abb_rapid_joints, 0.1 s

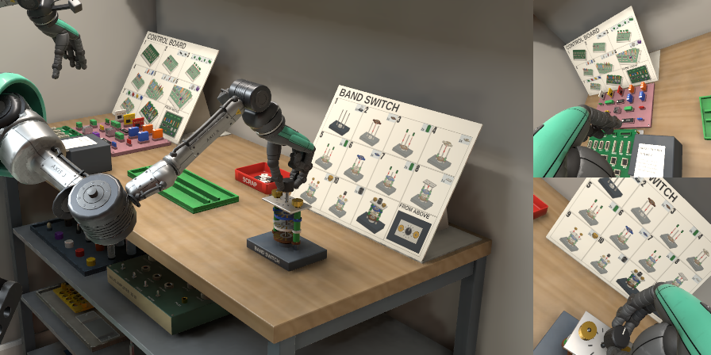R joints -42 55 88 98 70 -84 0, 265 -700 997, 0 0 -100, 83 -55 0, 18, tips 15 32 124, 24 65 125, 6 64 125, -10 42 56, -22 42 51. L joints 121 13 -81 90 -105 96 -105, 506 -67 1128, 0 0 -100, -100 0 0, 96, tips 15 12 123, 21 -106 124, 4 -106 125, -13 -107 122, -28 -104 102. Torso joints 208. Base. Camera -1091 -1107 1525, 89 30 -34, 32 -95 1
T_ROB_R: MoveAbsJ [-42.5,54.6,87.7,97.5,69.9,-84.0,0.4], vmax, fine, tool0;
T_ROB_R: g_MoveTo 17.8;
T_ROB_R: Set_thumb [15.5,31.8,123.8];
T_ROB_R: Set_index [23.5,65.4,124.8];
T_ROB_R: Set_middle [6.5,63.8,124.7];
T_ROB_R: Set_ring [-9.7,42.4,55.8];
T_ROB_R: Set_little [-22.0,41.7,50.5];
T_ROB_L: MoveAbsJ [121.3,12.7,-80.6,89.7,-105.0,95.7,-104.9], vmax, fine, tool0;
T_ROB_L: g_MoveTo 96.0;
T_ROB_L: Set_thumb [15.1,12.0,123.1];
T_ROB_L: Set_index [21.1,-105.7,124.2];
T_ROB_L: Set_middle [4.0,-106.2,125.3];
T_ROB_L: Set_ring [-12.5,-106.9,121.5];
T_ROB_L: Set_little [-28.2,-104.4,102.2];
Set_torso [208.4];
Set_base [0.0,0.0,0.0];

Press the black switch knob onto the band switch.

T_ROB_R: MoveAbsJ [-43.7,54.2,88.3,96.7,72.4,-83.2,-3.2], vmax, fine, tool0;
T_ROB_R: g_MoveTo 2.8;
T_ROB_R: Set_thumb [15.7,43.8,120.5];
T_ROB_R: Set_index [22.6,58.8,123.0];
T_ROB_R: Set_middle [6.3,58.1,122.6];
T_ROB_R: Set_ring [-9.8,42.6,55.7];
T_ROB_R: Set_little [-21.3,40.9,51.2];
T_ROB_L: MoveAbsJ [121.3,12.8,-80.6,89.8,-105.0,95.7,-104.9], vmax, fine, tool0;
